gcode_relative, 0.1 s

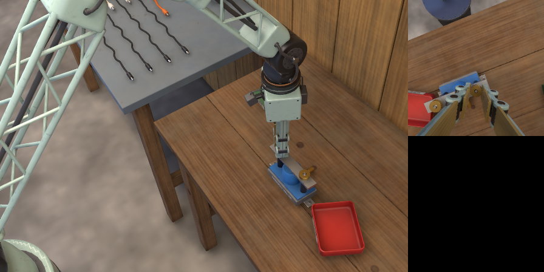R 792 1 121, 0 0 -100, 49 87 0, 26. Camera 313 -652 1140, 24 60 -76, 86 -50 -12

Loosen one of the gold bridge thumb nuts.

G91 G1 X0.0 Y0.0 Z0.0 A0.0 B-0.1 C8.8 S17.5
